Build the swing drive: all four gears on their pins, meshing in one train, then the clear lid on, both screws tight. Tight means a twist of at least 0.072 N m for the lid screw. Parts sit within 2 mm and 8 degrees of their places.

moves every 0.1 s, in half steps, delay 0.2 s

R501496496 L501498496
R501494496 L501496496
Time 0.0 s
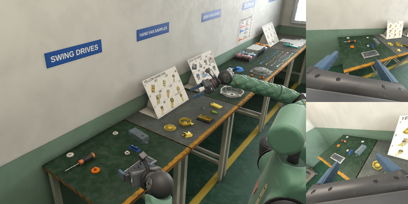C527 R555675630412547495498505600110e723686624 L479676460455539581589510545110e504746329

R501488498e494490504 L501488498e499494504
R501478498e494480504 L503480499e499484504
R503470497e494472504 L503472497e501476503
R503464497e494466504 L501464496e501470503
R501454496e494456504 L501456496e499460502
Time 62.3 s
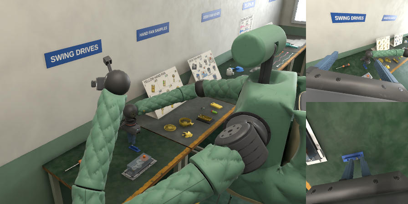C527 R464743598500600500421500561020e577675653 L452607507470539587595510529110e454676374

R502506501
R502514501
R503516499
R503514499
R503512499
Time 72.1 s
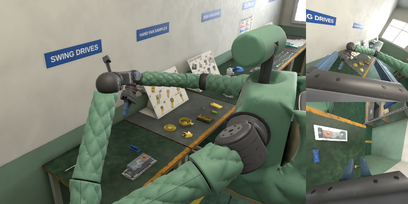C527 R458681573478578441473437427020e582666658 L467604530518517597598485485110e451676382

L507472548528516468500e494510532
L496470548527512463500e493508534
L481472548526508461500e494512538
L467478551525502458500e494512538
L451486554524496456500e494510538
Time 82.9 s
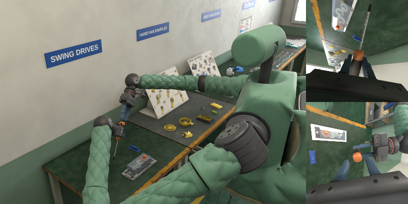C527 R456686568479577440475436427048e580669656 L453703559525570566406500535030e456697402

R493532469
R494522476
R497510486
R500502494
hold
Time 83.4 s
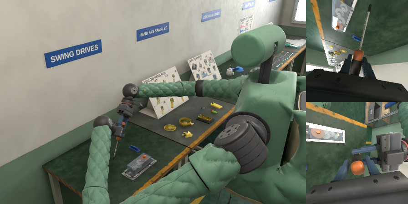C527 R453697560478577440475436428048e575675652 L453703559525570566406500535030e456697402

hold
R503496499500500500460
R501496498500500500460
R501498498500500500460
R501498498500500500460
R503498499500500500471
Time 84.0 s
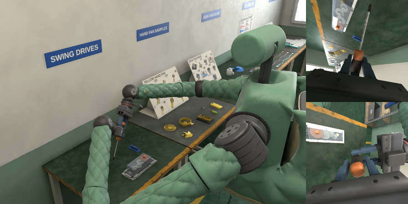C527 R453697560478576439475436428036e575675652 L453703559525570566406500535030e456697402

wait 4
L501496496502500501518
hold
hold
hold
R501496496 L501496496
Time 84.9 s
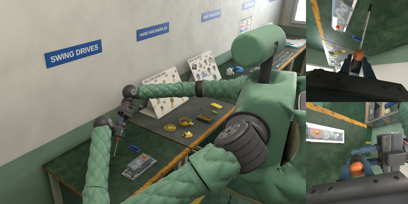C527 R453697560478576439475436428029e575675652 L453703559525570567406500535040e456697402

L498486488
L493472474
L490460455500502506500
R503494499502498501500 L490460442500504517500
R512490503508492501500 L508488447502512539500
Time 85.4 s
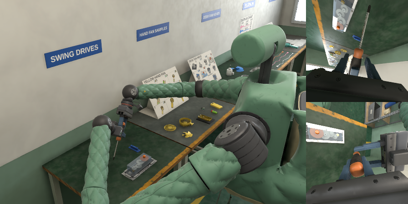C527 R453698560478576439475436428029e575675652 L452699555525570567407499536048e456694397

R525488508517486505500 L523524458500520560500
R545482516529476509500 L533542466496524569500
R561476520537466510500e500450517 L533544470492524570500
R567476522542458508500 L533544470486524568500
R569480521545454505500 L535544471483526566500
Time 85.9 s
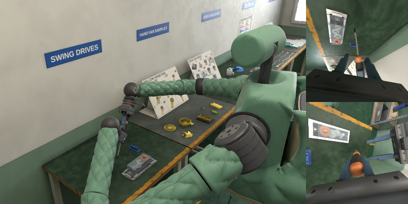C527 R459696562481583448486445418029e576670654 L455701544503576565420463548048e456690387

R570484519544452502500 L533544481477526564500
R569486516541452499500 L533540494473524563500
R567494516540452496500 L534536511471524562500
R565502515539454494500 L535538525467524562500
R552522510526466493500 L534536528462522558500
